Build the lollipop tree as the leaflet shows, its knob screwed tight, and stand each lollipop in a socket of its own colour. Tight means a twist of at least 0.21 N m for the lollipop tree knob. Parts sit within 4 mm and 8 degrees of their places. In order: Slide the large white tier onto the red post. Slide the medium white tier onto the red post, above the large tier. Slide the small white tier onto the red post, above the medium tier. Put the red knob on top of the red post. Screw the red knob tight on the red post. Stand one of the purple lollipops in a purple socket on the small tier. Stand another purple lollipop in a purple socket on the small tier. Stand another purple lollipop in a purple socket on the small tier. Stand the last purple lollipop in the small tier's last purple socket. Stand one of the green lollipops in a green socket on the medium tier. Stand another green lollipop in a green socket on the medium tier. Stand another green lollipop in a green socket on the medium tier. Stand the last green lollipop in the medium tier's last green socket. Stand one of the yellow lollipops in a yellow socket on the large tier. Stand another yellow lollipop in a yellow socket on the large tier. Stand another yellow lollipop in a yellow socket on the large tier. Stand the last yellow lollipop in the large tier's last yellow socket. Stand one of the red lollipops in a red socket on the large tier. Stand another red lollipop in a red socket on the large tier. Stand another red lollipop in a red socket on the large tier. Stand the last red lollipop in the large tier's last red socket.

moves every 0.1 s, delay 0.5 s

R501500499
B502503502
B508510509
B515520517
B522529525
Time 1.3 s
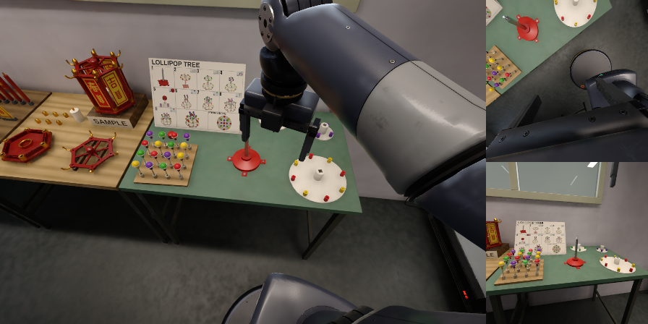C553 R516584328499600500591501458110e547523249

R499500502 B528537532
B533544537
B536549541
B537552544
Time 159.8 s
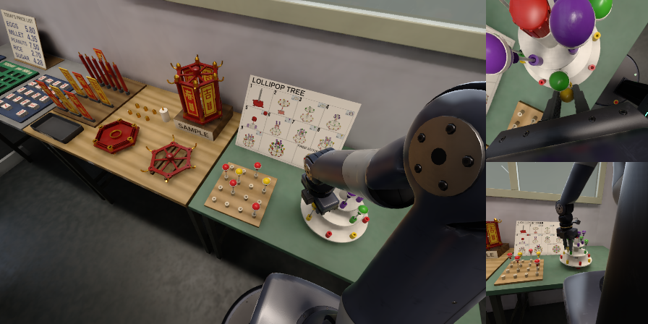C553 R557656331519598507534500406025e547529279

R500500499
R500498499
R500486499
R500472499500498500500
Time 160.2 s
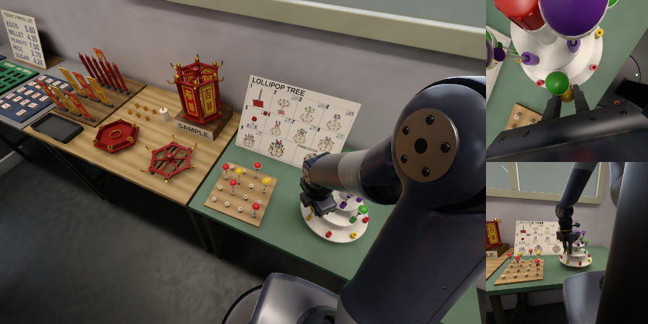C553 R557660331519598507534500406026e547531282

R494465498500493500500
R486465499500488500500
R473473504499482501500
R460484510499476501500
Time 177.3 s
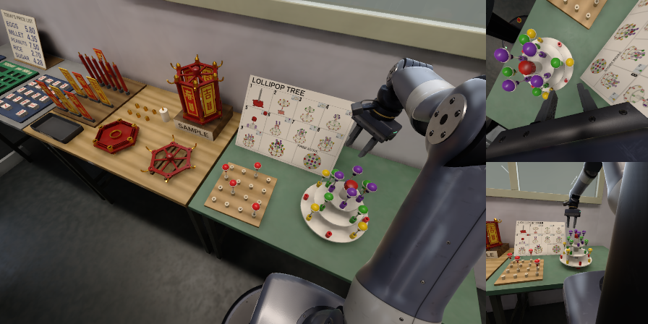C553 R582629365484598492454500589041e567540295

R443518507500495502500
R444520506499495502500
R445522506499496502500
R447526505500497502500
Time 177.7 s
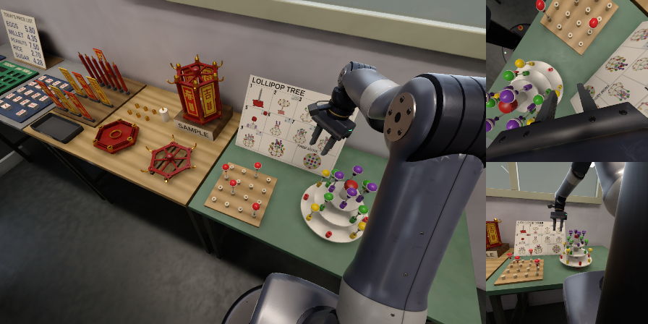C553 R557635370482598488447501585041e558542300

R452528504500497501500
R465527502
R479525500
R492514500
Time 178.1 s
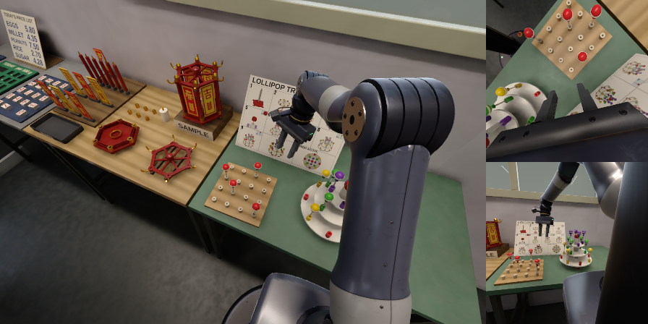C553 R532643374481597485441501581041e548547307

R498504499
hold
R501499499
hold
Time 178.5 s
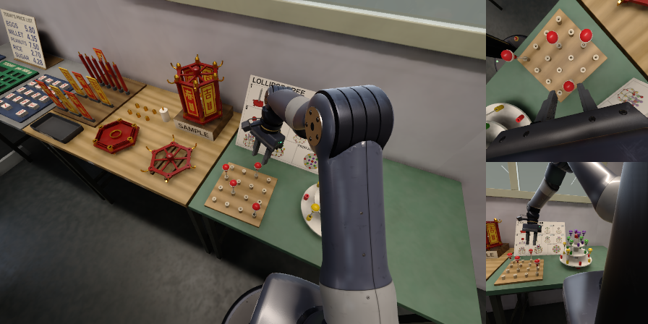C553 R514655375480597484438501579041e538554313

hold
hold
R502498499
hold
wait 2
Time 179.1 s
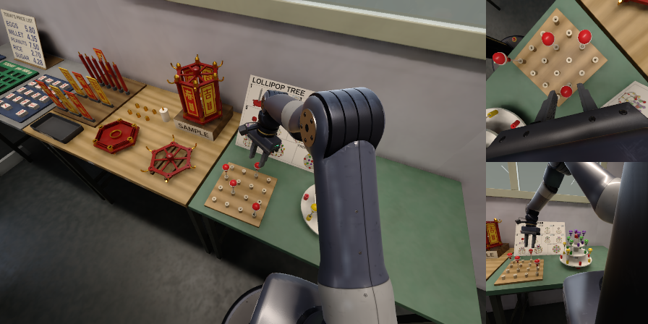C553 R512658376480597484438500579041e537556315

R501508498
R501516498
R501518498
R501515499
R501511498
R500506499500500501478
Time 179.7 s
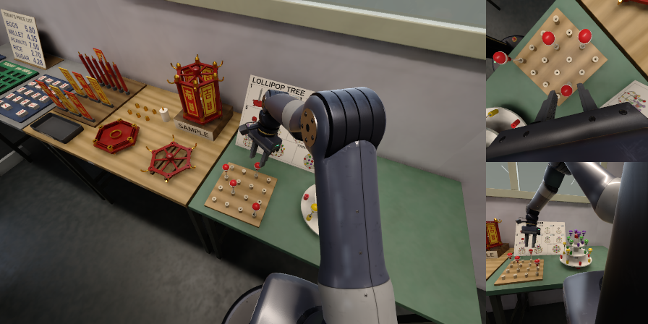C553 R513658376480597484438500579041e537556314

R500502499
hold
hold
hold
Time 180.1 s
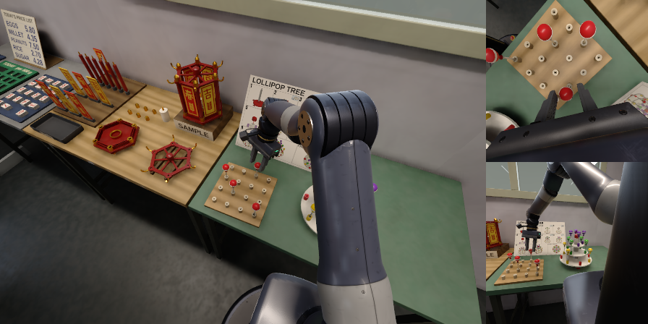C553 R513665375480597484438500579041e537559317

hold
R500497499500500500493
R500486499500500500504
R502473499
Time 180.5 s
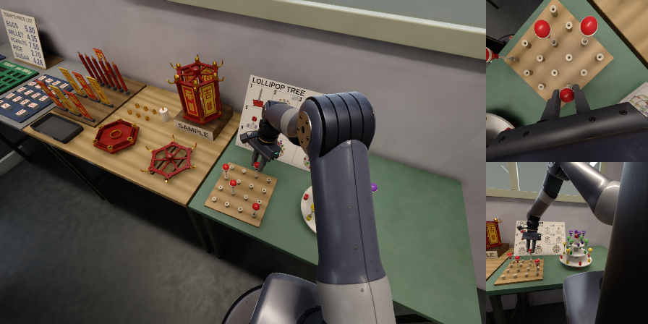C553 R513667375479596484438500579026e537560318

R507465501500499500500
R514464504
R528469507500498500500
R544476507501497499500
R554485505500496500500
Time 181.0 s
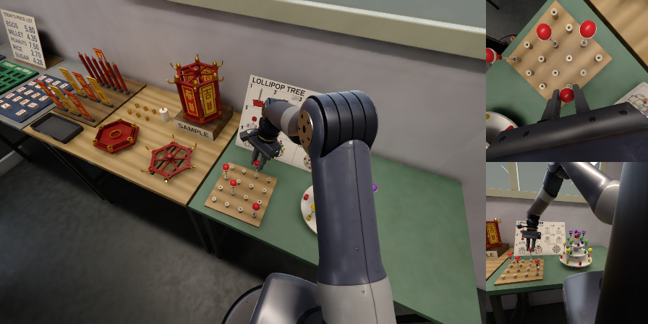C553 R513663375479597484438500579026e537559317

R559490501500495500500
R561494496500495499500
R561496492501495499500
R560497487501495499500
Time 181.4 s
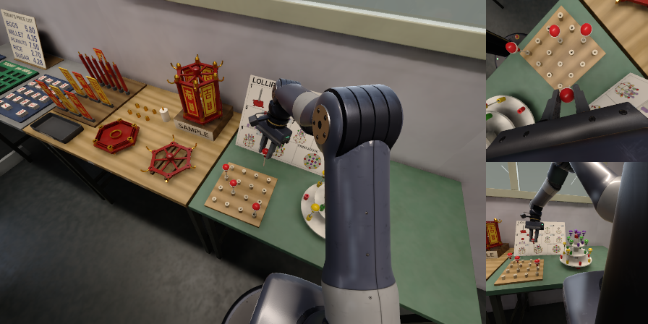C553 R522649378480597484436500577025e541554313

R559497482500495499500
R557498478500495500500
R556500475500496500500
R550505473500497499500
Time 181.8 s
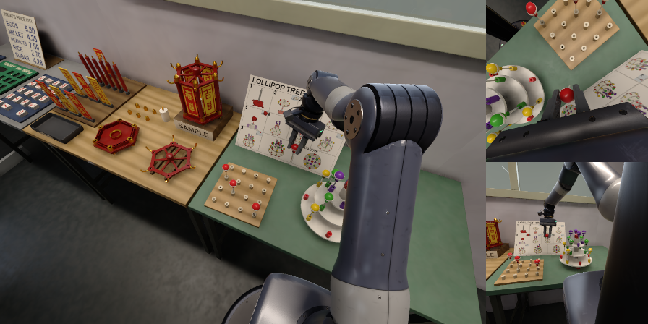C553 R547646378482597483431500573025e552552312

R543510474500497499500
R529516481
R515519489
R506513495
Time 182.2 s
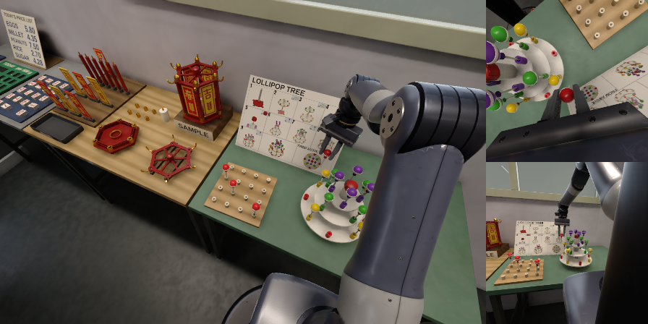C553 R573645371483597482426499567025e563550309

hold
hold
hold
hold
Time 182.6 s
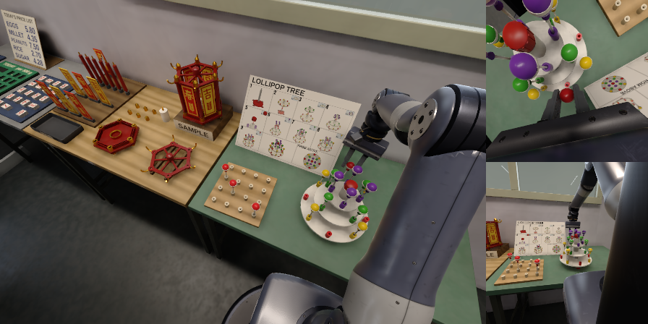C553 R589651362484597482424500565025e572549305

hold
R499499499
R498499499
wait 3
R501502498
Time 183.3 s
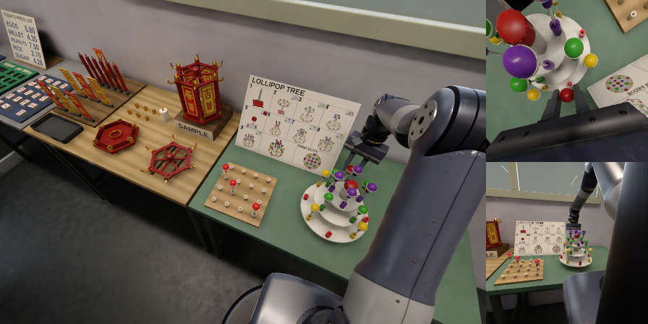C553 R590653361484597482424500565025e573550306

R501505497
R500508497
R500511498
R500512499
R500511499
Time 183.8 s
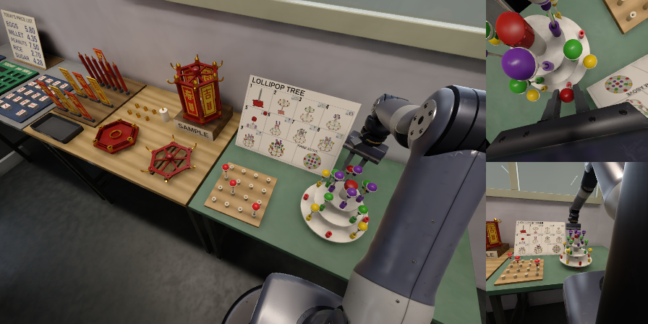C553 R589653361484597482424500565025e572550306

R500507499
R500503499500500500516
R500501499
hold
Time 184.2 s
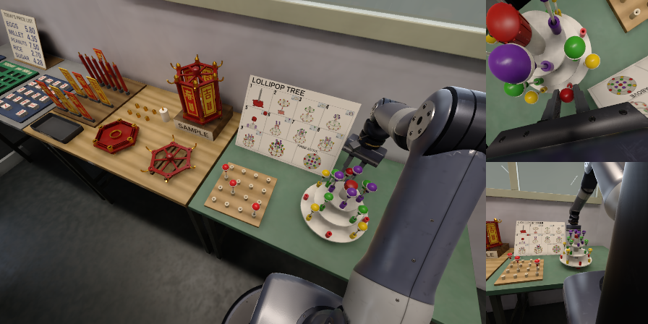C553 R589656360484597482424500565025e573551307

hold
R500497499
R500485499
R498472500
